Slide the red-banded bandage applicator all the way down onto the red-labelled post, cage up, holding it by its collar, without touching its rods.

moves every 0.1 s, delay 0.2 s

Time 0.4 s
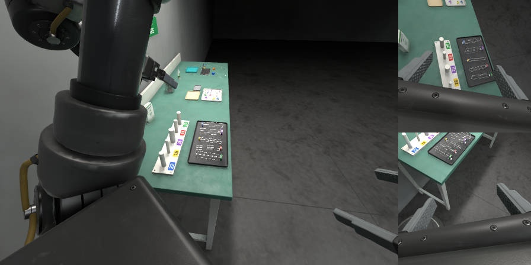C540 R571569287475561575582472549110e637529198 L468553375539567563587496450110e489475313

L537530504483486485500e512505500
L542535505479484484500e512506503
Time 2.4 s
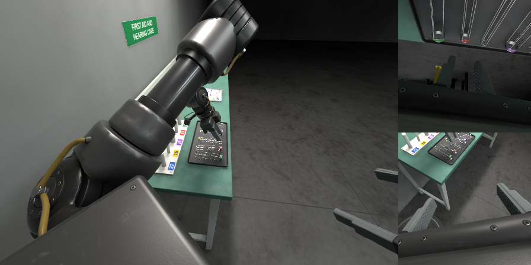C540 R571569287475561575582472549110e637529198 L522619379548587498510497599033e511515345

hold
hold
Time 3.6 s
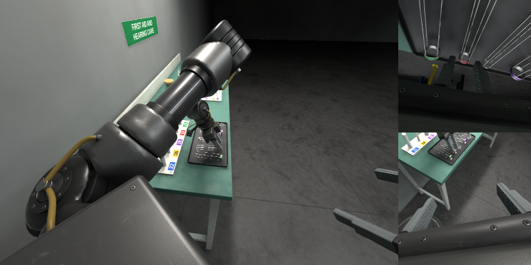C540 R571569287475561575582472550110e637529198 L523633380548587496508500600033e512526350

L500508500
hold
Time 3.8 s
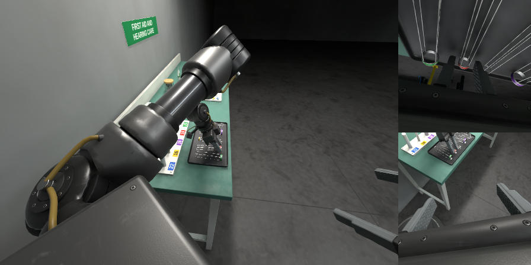C540 R571569287475561575582472550110e637529198 L523635380548587496508500600033e512528351

hold
L500500500500500500483
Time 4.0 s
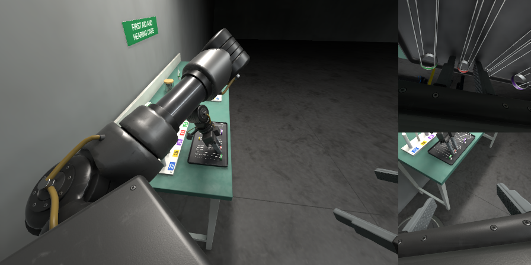C540 R571569287475561575582472550110e637529198 L523636380548587496508500600033e512529351

hold
hold
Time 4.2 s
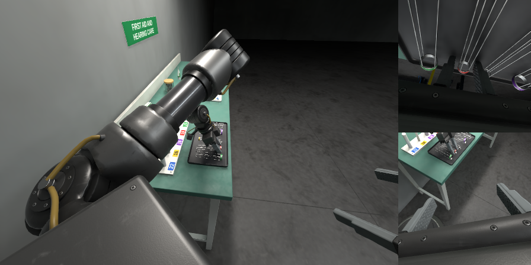C540 R571569287475561575582472550110e637529198 L523636380548587496508500600033e512529351

hold
hold
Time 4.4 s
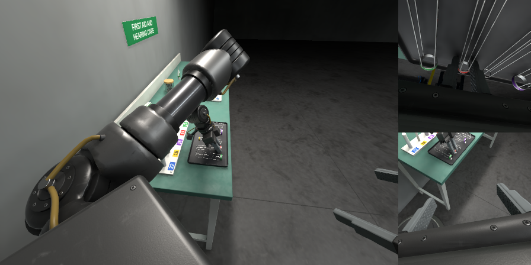C540 R571569287475561575582472550110e637529198 L523636380548587496508500600021e512529351

L499500500500500500494
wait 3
L498488500500500501500
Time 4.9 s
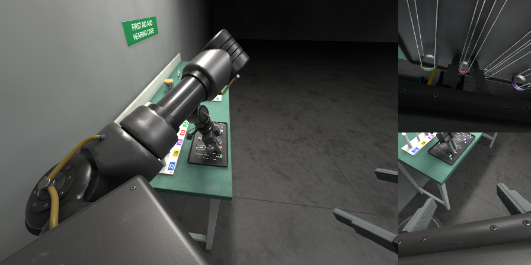C540 R571569287475561575582472550110e637529198 L523636380548587496508500600021e512529351

L496477502500500503500
L492470504500499509500
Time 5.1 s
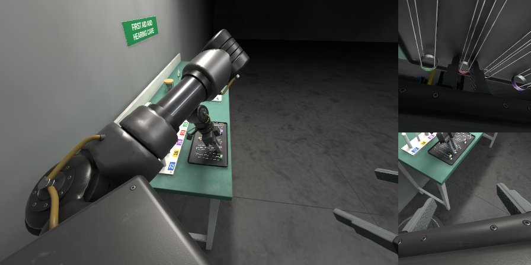C540 R571569287475561575582472550110e637529198 L522635380548588496508500600021e512528351

L487471506499499516500
L484474508499499520500
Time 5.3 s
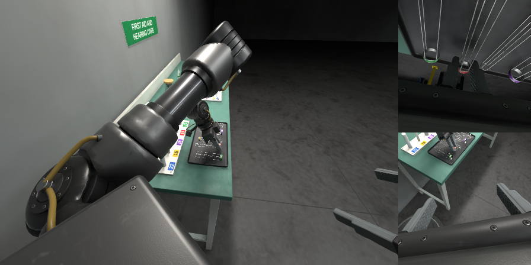C540 R571569287475561575582472550110e637529198 L521629381544590496507501600021e513523348

L482479510499499521500
L479482512499499521500
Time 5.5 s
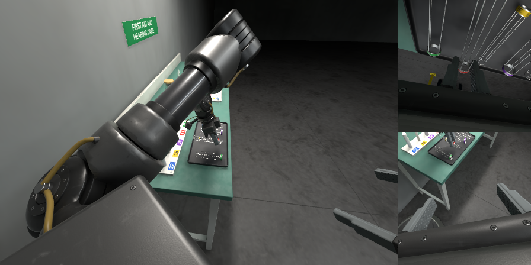C540 R571569287475561575582472549110e637529198 L518623382531595496506502600021e517519343

L477484512499499521500
L475485513500499521500
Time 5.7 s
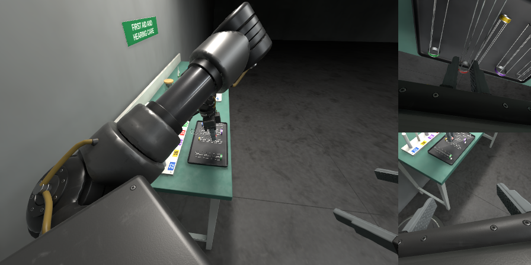C540 R571569287475561575582472549110e637529198 L513619384517598495505504600021e519517339

L475487513500499521500
L475489514500499521500
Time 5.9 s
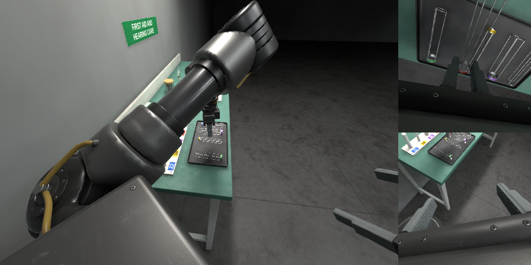C540 R571569287475561575582472550110e637529198 L508616387502600495503505600021e522518337

L474490514500499521500
L473491515500499521500
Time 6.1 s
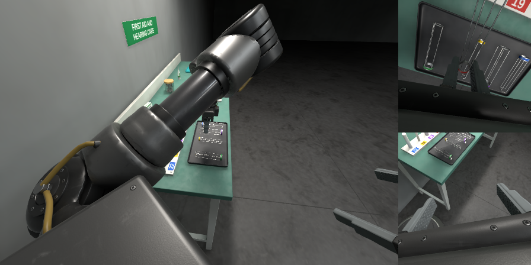C540 R571569287475561575582472549110e637529198 L503614390488599495502505600021e523519336

L472493514500499521500
L473494514500499521500
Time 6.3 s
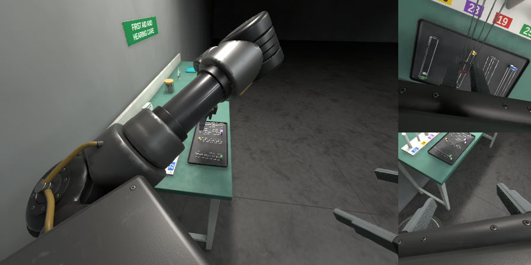C540 R571569287475561575582472549110e637529198 L498612393473596495500506600021e524522336

L474495514501500521500
L475496514501500521500
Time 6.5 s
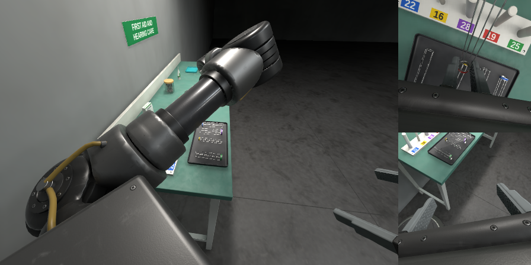C540 R571569287475561575582472549110e637529198 L492611396460591494499506600021e526526337

L476497513501500521500
L478498512501499521500
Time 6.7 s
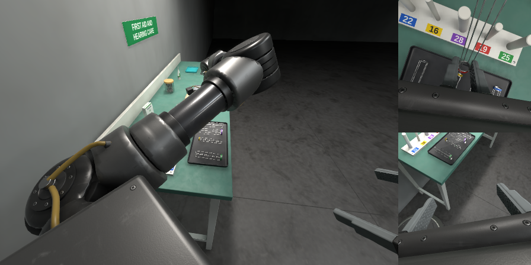C540 R571569287475561575582472549110e637529198 L486609399443582495498505600021e527531338

L480499511502499521500
L483501509502500521500
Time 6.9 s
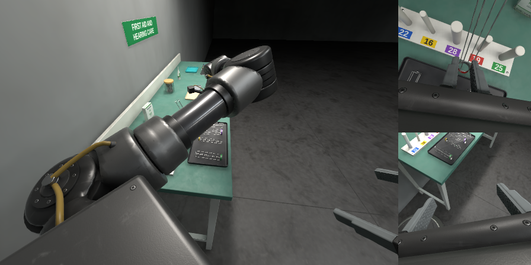C540 R571569287475561575582472549110e637529198 L482609401435576495497504600021e528537339

L486501508501500520500
L490501506501500518500
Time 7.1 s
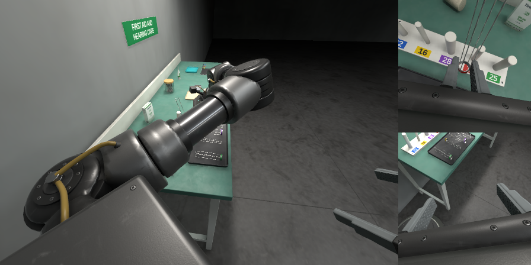C540 R571569287475561575582472549110e637529198 L479609403424565496496502600021e529543339

L493500504501500513500
L497501501501500507500
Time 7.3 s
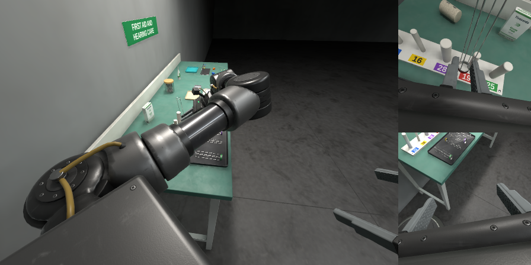C540 R571569287475561575582472549110e637529198 L476609405416555495495501600021e530550340

hold
hold
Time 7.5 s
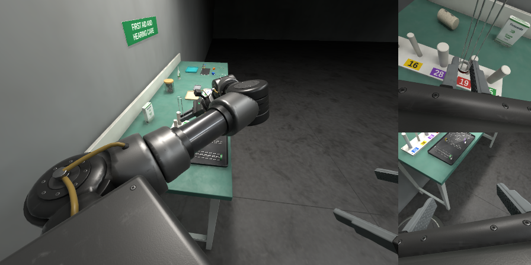C540 R571569287475561575582472550110e637529198 L476610405413549496495500600021e530553340

hold
hold
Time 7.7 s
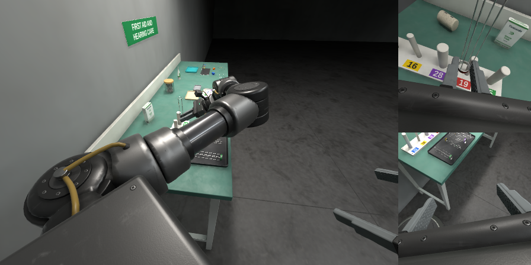C540 R571569287475561575582472550110e637529198 L476610405413549496495500600021e530553340

L491499505
L483499510
L478501513
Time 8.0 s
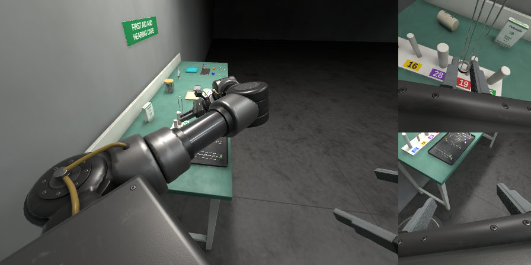C540 R571569287475561575582472550110e637529198 L476610405413549496495500600021e530553340

L480504512
L485506509500501501500
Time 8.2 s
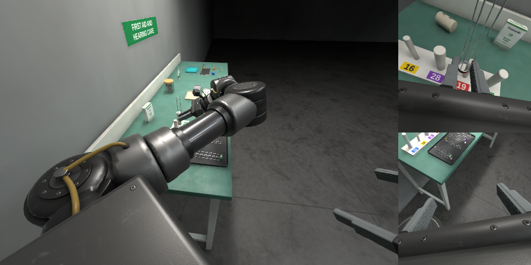C540 R571569287475561575582472550110e637529198 L471609408413549496495500600021e527554343

L492507505
L498507502
